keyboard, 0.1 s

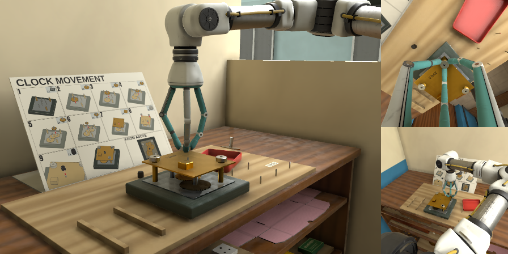R -12 218 855, 0 100 0, 91 0 -42, 20, tips 0 -16 198, 14 8 199, -14 8 199. Base. Camera 320, 0 20 98, 100 0 0

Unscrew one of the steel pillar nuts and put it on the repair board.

> q1 x15
